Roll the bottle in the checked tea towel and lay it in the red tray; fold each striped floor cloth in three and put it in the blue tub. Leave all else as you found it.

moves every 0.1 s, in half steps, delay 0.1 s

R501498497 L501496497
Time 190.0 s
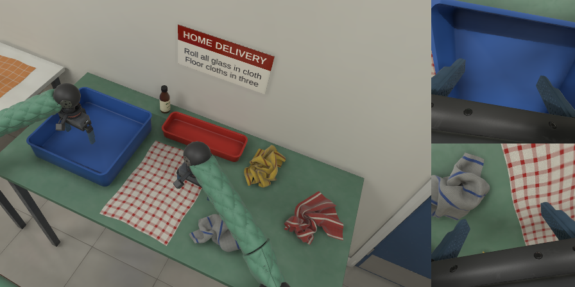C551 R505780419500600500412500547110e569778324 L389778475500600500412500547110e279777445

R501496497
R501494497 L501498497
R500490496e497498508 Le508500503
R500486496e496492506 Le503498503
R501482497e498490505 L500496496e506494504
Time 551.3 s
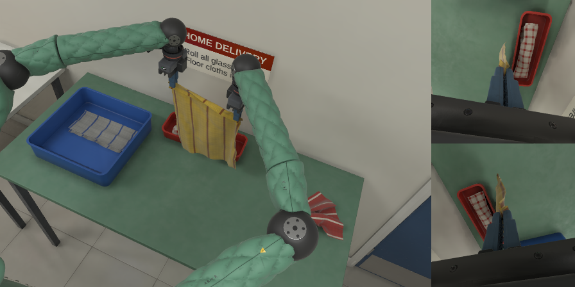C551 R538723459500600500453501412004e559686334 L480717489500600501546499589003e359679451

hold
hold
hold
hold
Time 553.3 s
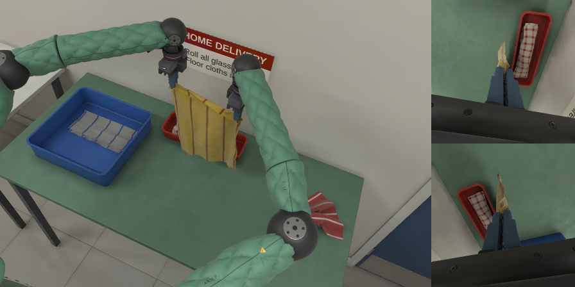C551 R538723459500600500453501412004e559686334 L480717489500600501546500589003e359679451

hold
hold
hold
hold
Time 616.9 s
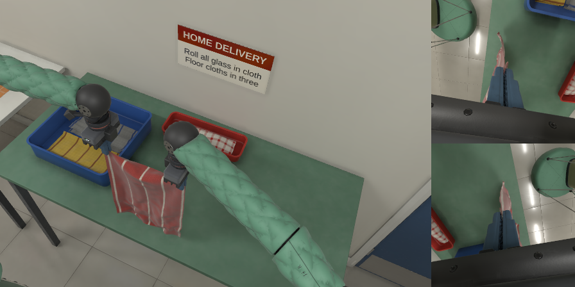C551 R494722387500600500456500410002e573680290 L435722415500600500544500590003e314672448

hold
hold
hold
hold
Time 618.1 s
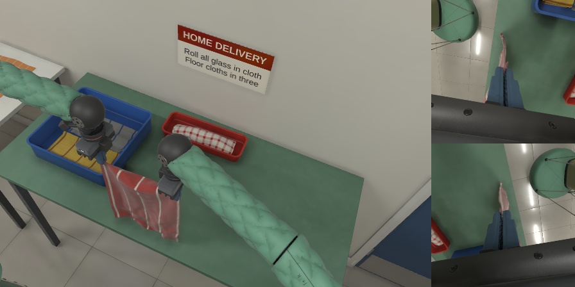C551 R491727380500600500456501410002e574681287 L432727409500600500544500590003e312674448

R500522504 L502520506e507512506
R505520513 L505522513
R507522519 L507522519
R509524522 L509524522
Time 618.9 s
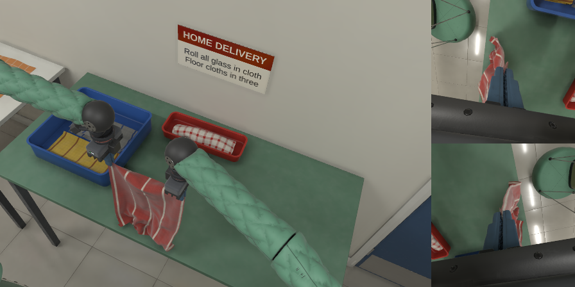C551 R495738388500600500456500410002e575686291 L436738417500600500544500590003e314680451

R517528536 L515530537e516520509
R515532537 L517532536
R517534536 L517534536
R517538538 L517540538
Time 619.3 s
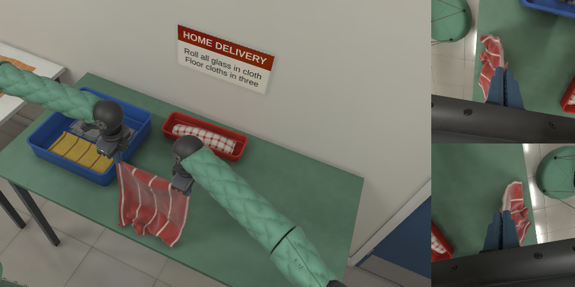C551 R499746396500600500456500410002e575689295 L440746425500600500544500590003e316683452

R518540540 L518540540
R517542543e495520536 L519542542
R519544542e493518537 L519544542
R519546542 L517548543
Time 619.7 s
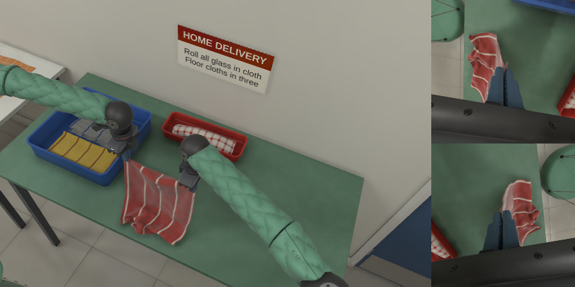C551 R503755406500600500456500410002e575693301 L444755434500600500544500590003e320689454

R519546542 L517546543e527528509
R519548544 L519546544e527528509
R519546544 L519548544e532532509
R519550544 L519550544e532536509
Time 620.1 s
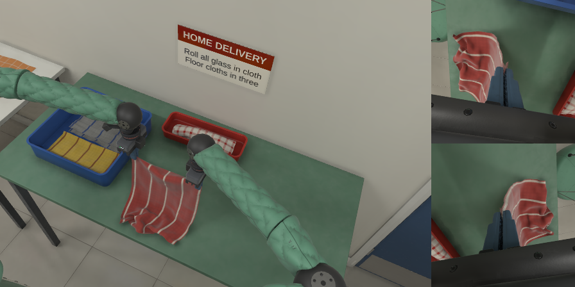C551 R508766415500600500456500410002e574697307 L449766443500600500544501590003e323694456

R519548544 L519550544e527534509
R517548543 L519548542
R518546545 L519548544
R519546542 L519546542
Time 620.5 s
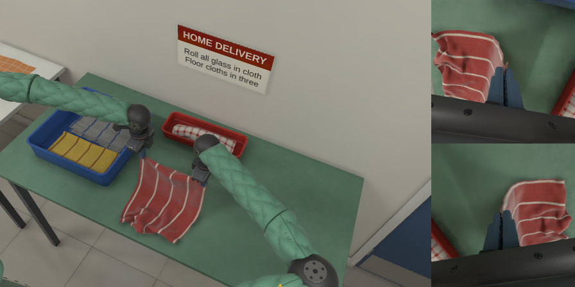C551 R513777425500600500456500410002e572702313 L454778453500600500544501590003e328700457

R518544540 L516544541
R518546540e483528545 L516544541
R518546540e482524546 L518544540
R516546541 L518546540
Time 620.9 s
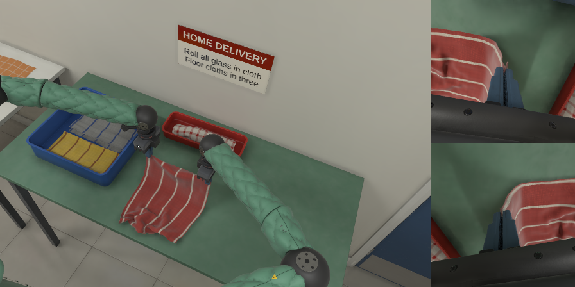C551 R517788434500600500456500410002e570707320 L458788463500600500544500590003e333707458

R518546540 L516548541e536534503
R516544541 L518548540e539530502
R517544538 L517544538
R517546538 L517544538
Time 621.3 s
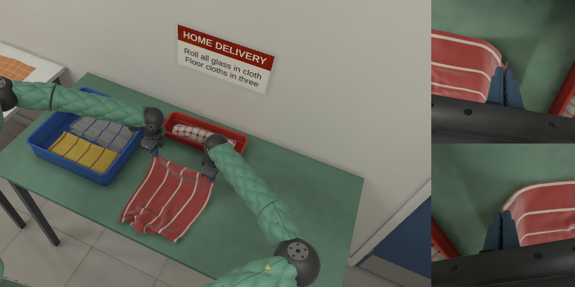C551 R522799443500600500456500410002e567712327 L462799472500600500544500590003e339712459

R517536538e475528546 L517538538e530528499
R515538537 L517540536e543536500
R514534535 L515532537
R514532531 L512532532
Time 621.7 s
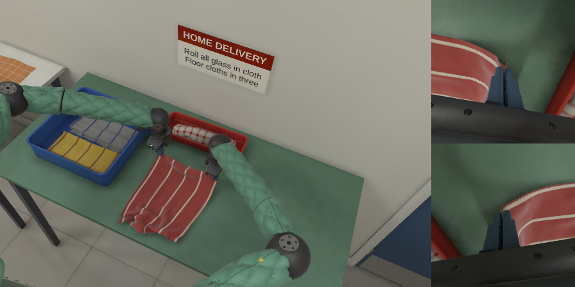C551 R526808452500600500456500410002e564717334 L467808480500600500544500590003e345717459

R514526531 L514526531
R514522531 L514524531
R512520530 L512522530
R512520530e469524547 L511518528
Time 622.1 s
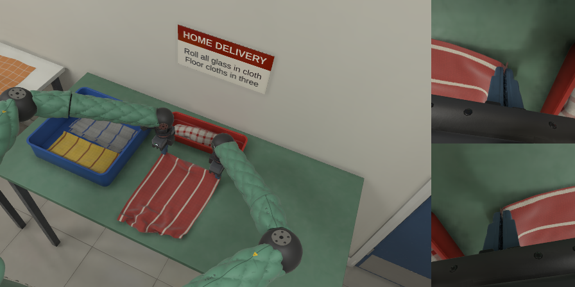C551 R529814459500600500456500410002e561722339 L470814487500600500544500590003e350723459

R510514526 L510514526
R508508520 L508512520
R504506511 L504508511
R502502506 L503500507
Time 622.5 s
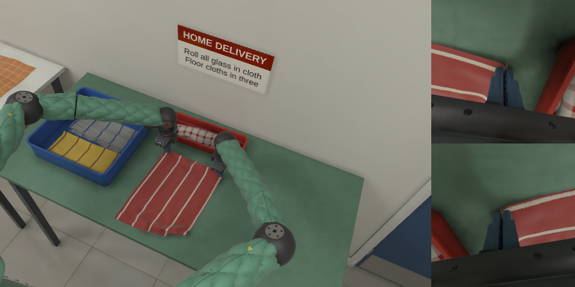C551 R532818464500600500456500410002e557724344 L472818493500600500544500590003e354726458

R501500502
hold
L497498499
R497496499
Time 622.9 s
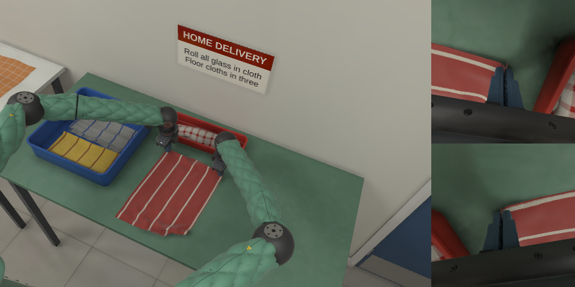C551 R532818465500600500456500410002e557725345 L473818493500600500544500590003e355726458

hold
hold
hold
L500496500
hold
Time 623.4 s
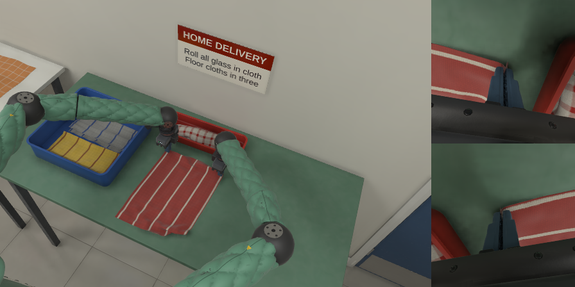C551 R532818465500600500456500410002e557725345 L473819493500600500544500590003e355726458

hold
hold
R498496501500498500514 L497496499502500499515
L498496501
R501496502 L500496504500500500500
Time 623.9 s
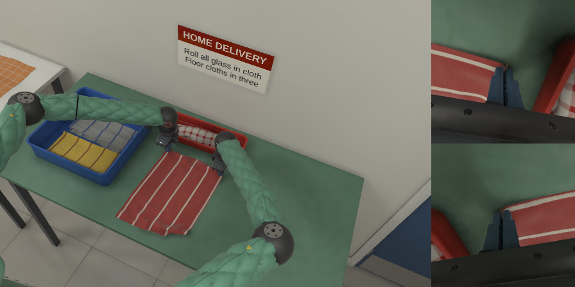C551 R532818465500600500457500410002e557725345 L473818494500600501544499590003e355726458

R501496504499500498522 L502496506500500500526
R502496506 L502496506e531510496
R500496506500500500506 L501498504500500500532
R501496504 L501496504
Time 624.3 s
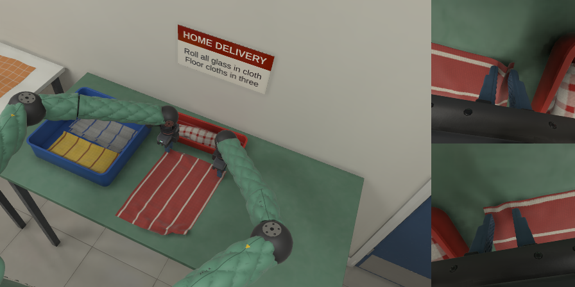C551 R533818466501600500457500410034e556725346 L474818495500600501544499590028e356726458

R501494502 L500494500
R498482501 L500482500
R497466499500500500503 L499466498500500500503
R497452497 L499452496
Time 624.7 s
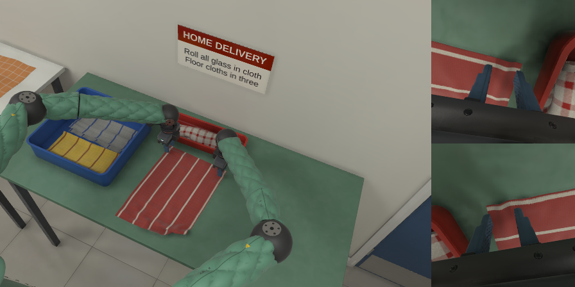C551 R533816467500600500457500410037e556725346 L474816496500600500544500590038e357725458

R494448496e491488514 L498450494
R489458489e493488509 L494460485e513490499
R482474477 L488476475
R474484456500502500500 L478484455
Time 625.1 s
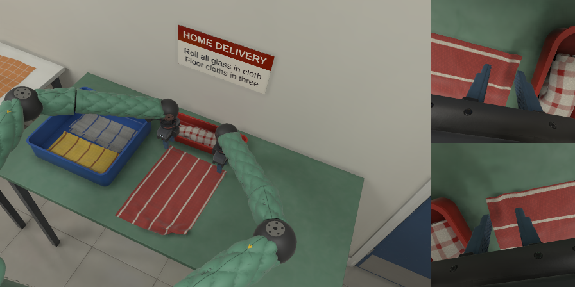C551 R532808465500600500457500410037e557720345 L474808494500600500544500590038e355721458

R464490437500502500503 L468490435500500500503
R457488423e521496466 L462488420500500500503e467498504
R450490412e525492460 L458490409e463492499
R450492410e520498464 L458492409e464500501
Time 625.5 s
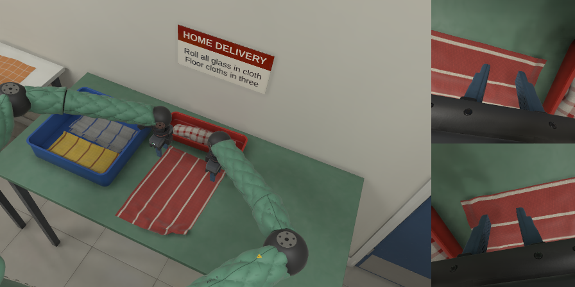C551 R524806452501600500456501410040e563717336 L467806479500600501544499590041e346718459

R453496413e517504467 L457496414e470504501
R455500419e513506473 L460502419e477504501
R457506423e513508473 L460506421e478506500
R455512419e512508471 L459512417e475514501
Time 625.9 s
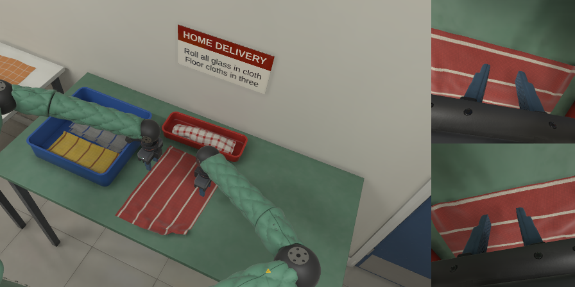C551 R514806434501600500456501410040e568715325 L458806461500600501544499590041e337715459

R454516417 L458514415e480514499
R458520422 L461520423500502500500e485516500
R465522434 L468522435e492522501
R475526454 L477526453e498522501
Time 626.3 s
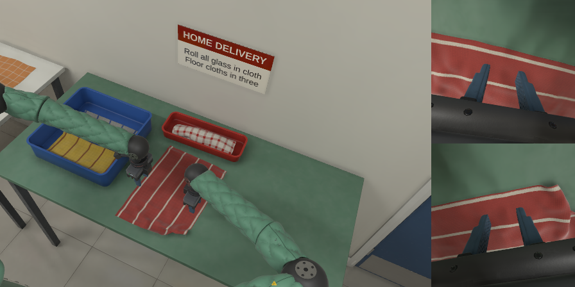C551 R505810417500600500456501410040e572717317 L450810445500600501544499590041e330716459

R481534469 L483534468e505522502
R489536483 L489536483
R492532490 L494534490
R495528493 L495528493
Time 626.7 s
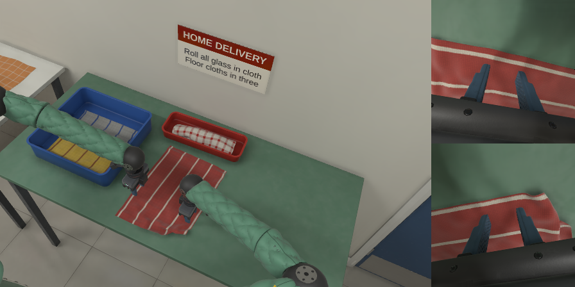C551 R502817412500600500456500410040e573720315 L447817439500600501544499590041e329720459

R497522497 L496522495
R497514499 L497516499
R497512497 L497514499
R497506499 L497506499
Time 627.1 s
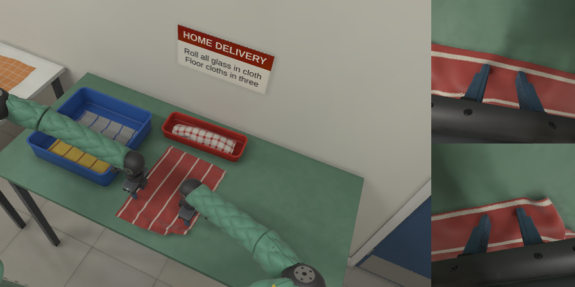C551 R502822411500600500456500410040e572723316 L447822438500600501544499590041e330723459

R499504498 L497506499
hold
hold
R498504501500502500493 L498506501500500500494
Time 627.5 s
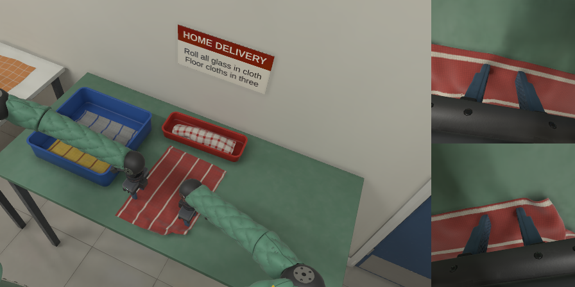C551 R502822411500600500456500410040e572723316 L447822438500600501545499590040e330723459

R499504503 L499506503
R501504504 L500506504499500498493
R501504504500500500493 L500506504499500498493
R501504504 L500506504
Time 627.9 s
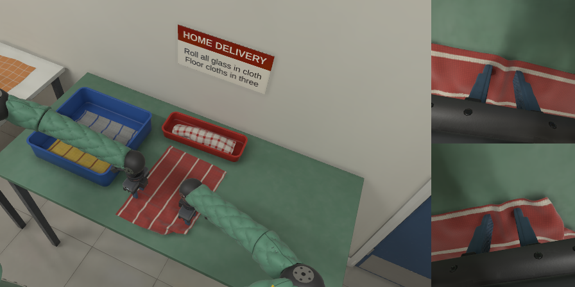C551 R502822412500600500455500411026e572723316 L447822439500600500545500589028e330724459

R501504504500500500493 L500506504500500500493
R501504504 L501506504
R501504502500500500493 L501506504502500499493
R501504502 L500506504
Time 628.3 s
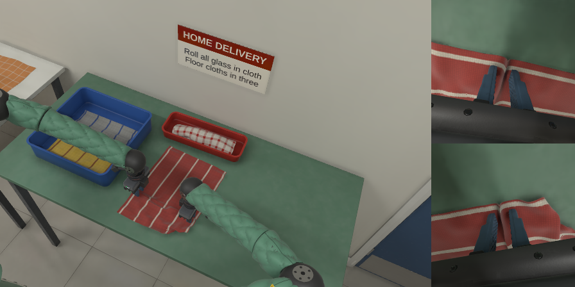C551 R502822413500600500455500410013e572723317 L448822440500600500545500589014e330724459

R501504502500500500496 L499506503500500500495
R501504504 L500506504
R501504504502500499497 L500506504500500500497
hold
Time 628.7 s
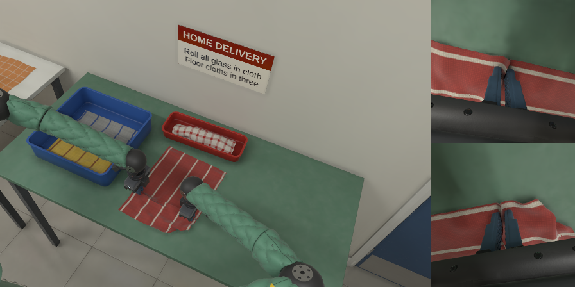C551 R503822413500600500456500410002e572723317 L448822441500600500545500589003e331724459

R499504498500500500497 L498506501499500498497
hold
hold
R499504498500500500504 L497506499502500499504
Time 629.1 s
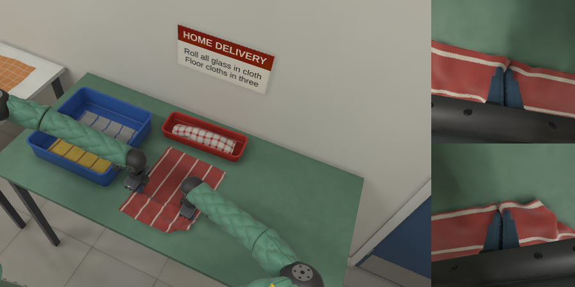C551 R503822414501600500456500410002e572723317 L448822441500600500545500590002e330724459

hold
L497506499500500500500
hold
hold
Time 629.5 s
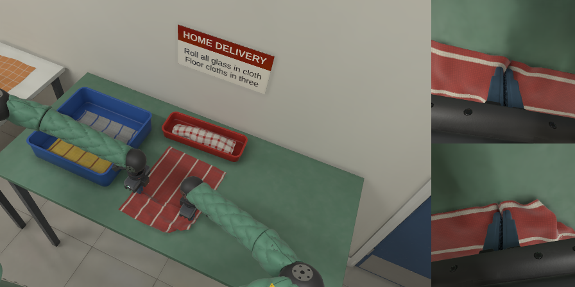C551 R503822414501600500456500410002e572723317 L448822441500600500545500590003e331724459

hold
R500500500 L498502501
R501496502 L500498504
R503486507 L501488508
R504476511 L504476511e509490501
R507466517 L507466517e513482501
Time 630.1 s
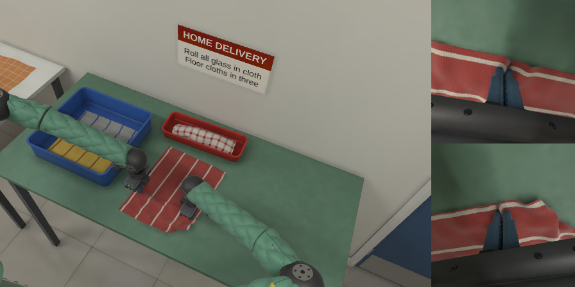C551 R503821415500600500456500410002e572723317 L449822442500600500545500590002e330724459

R510462520e495482515 L508460520
R512460525 L510462526
R513456533 L515458533
R514462535 L518462534
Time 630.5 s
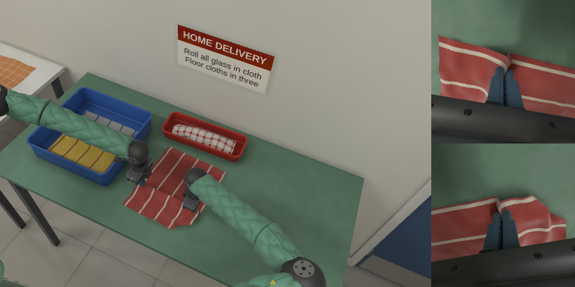C551 R506814419501600500456500410002e571719318 L451814447500600500545500590002e331719459

R518458540 L520458539
R518456540 L517456538
R517454538 L517452538
R514448531e487484527 L515448533
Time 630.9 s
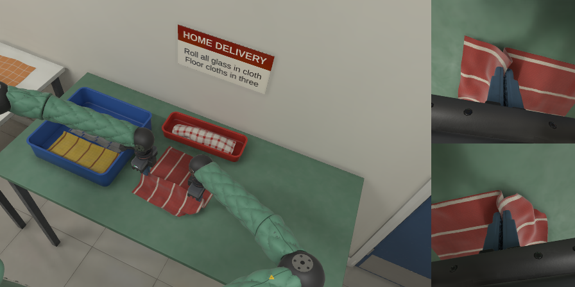C551 R510806428500600500456500410002e570716321 L455806455500600500545500589002e333716459

R512444525e489480521 L510446526
R511438523e490480519 L509438522
R508434520e491482516 L508432520
R505426519e488476520 L507426519
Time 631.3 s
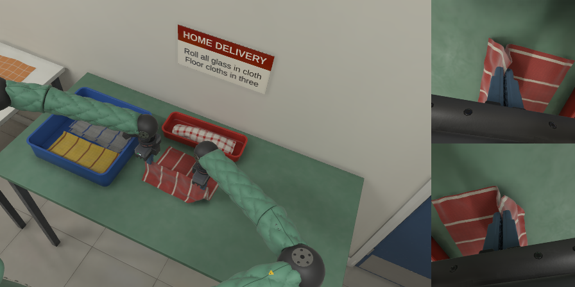C551 R513795434500600500456500410002e569710323 L458795461500600500545500590002e334710459

R505422519 L507424517
R506420515 L507418517e518470497
R505414513 L506416515e518470497
R502416510 L504416509e514472497
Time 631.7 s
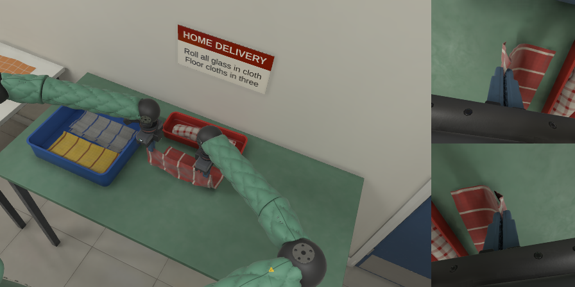C551 R515779438501600500456500410002e568703324 L460779465500600500545500589002e335703458

R501416508 L500418506e516470496
R498418505 L497416503
R494416502 L494418502
R488410503e484468519 L488412503500498500500
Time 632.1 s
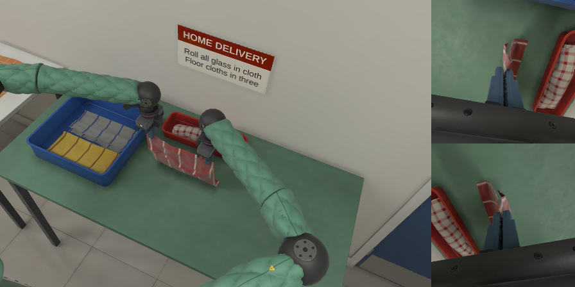C551 R516761440501600500456500410002e567696324 L461761467500600500545500590002e334694457

R481406507500498500500e479460523 L480408504
R474404510 L474402504500498500500
R468404512 L469402508e490466491
R467408513500498500500 L465410509e487466490
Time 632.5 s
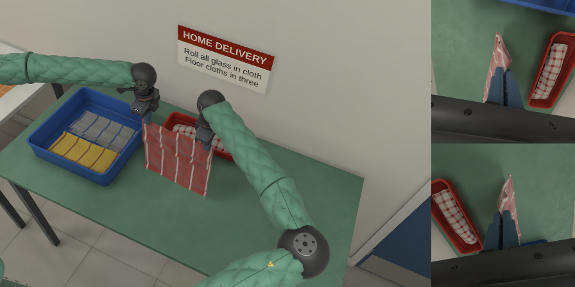C551 R512742442500600500457500410002e564687325 L458742468500600501543499590002e330686455

R463416515 L461416511500498500500
R459430516 L458430512
R460448518e467480543 L458446514
R458466519500498500500e467484543 L459466516500498500500
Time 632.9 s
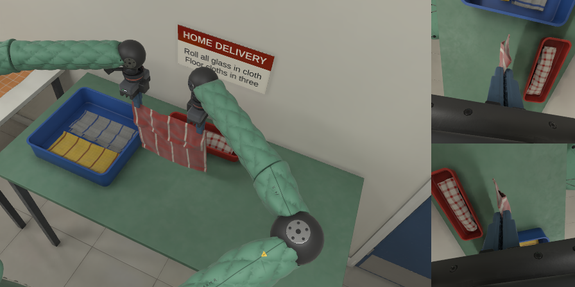C551 R505725445500600500457500410002e559679331 L450725471501600501542499591002e324679452

R457480521502498499500 L456480519
R449490524504498499500 L449490522502500499500e471508498
R440492528 L442492527504500499500e464508497
R433492533504500499500 L433492531e457512495
